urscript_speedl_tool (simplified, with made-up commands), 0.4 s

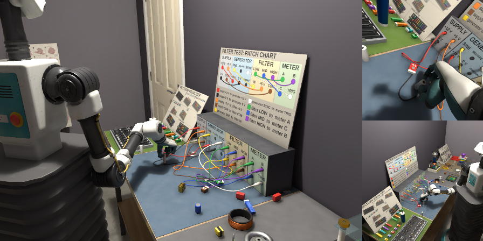R -102 604 1241, -10 99 9, 65 0 76, 4, tips 18 33 106, 19 58 108, 7 45 63, -10 42 56, -22 42 51. Base. Camera 637, -1 32 95, 100 3 0

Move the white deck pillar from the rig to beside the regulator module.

speedl(in_tool([-0.001, 0.002, 0.009, 0.00, 0.00, 0.00]), a=5)
rq_move(255)
set_thumb([0.000, 0.000, 0.000])
set_index([-0.001, -0.001, -0.004])
set_middle([0.000, 0.000, 0.000])
set_ring([-0.002, 0.004, -0.001])
set_little([0.000, 0.000, 0.000])
set_base([0.000, 0.000, 0.000])
